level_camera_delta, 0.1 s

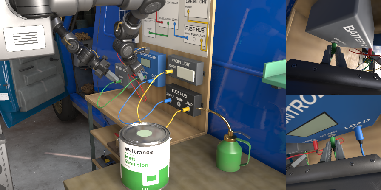R -15 383 1380, 34 78 53, 49 34 -80, 12. L -149 454 1566, 77 61 -17, 39 -67 -63, 13. Base. Camera 1387, 0 33 95, 100 1 0

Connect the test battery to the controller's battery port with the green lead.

R514493505502501498488 L510492509501499498487 B500500500
